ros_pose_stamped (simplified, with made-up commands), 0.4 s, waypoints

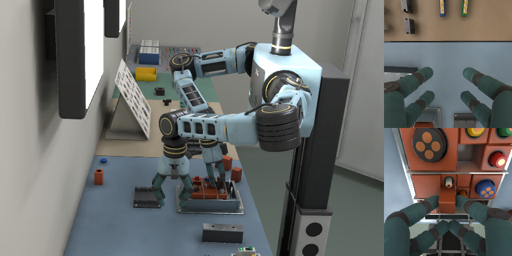R 216 11 965, -26 2 -96, 0 -100 -2, 15, tips 19 -16 131, 19 15 131, -19 7 128, -19 -6 128. L 380 296 1050, 0 1 -100, 100 -1 0, 38, tips 19 27 131, 19 -27 132, -19 -27 131, -19 26 131. Base. Camera 436 1490 1722, -8 -93 -36, -100 6 6
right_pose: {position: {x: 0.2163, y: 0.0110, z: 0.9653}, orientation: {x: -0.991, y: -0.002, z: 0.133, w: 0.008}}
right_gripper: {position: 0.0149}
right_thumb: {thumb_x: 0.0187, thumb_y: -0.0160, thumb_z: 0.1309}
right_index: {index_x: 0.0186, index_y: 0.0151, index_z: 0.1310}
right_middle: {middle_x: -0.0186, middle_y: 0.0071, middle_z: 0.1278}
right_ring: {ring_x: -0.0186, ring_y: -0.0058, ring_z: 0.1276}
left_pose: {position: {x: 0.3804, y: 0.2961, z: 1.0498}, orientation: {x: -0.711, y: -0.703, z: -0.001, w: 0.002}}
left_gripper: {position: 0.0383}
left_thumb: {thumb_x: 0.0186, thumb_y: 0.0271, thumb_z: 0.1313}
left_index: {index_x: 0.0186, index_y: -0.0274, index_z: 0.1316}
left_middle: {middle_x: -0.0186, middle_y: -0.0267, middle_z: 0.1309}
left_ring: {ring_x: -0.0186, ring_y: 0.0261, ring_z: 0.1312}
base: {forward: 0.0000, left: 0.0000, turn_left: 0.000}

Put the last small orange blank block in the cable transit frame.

right_pose: {position: {x: 0.2158, y: 0.0116, z: 0.9649}, orientation: {x: -0.991, y: -0.002, z: 0.133, w: 0.009}}
right_gripper: {position: 0.0301}
right_thumb: {thumb_x: 0.0187, thumb_y: -0.0232, thumb_z: 0.1310}
right_index: {index_x: 0.0186, index_y: 0.0236, index_z: 0.1311}
right_middle: {middle_x: -0.0186, middle_y: 0.0192, middle_z: 0.1304}
right_ring: {ring_x: -0.0186, ring_y: -0.0191, ring_z: 0.1302}
left_pose: {position: {x: 0.3802, y: 0.2962, z: 1.0497}, orientation: {x: -0.711, y: -0.703, z: -0.001, w: 0.003}}
left_gripper: {position: 0.0378}
left_thumb: {thumb_x: 0.0186, thumb_y: 0.0270, thumb_z: 0.1313}
left_index: {index_x: 0.0186, index_y: -0.0270, index_z: 0.1316}
left_middle: {middle_x: -0.0186, middle_y: -0.0266, middle_z: 0.1310}
left_ring: {ring_x: -0.0186, ring_y: 0.0257, ring_z: 0.1307}
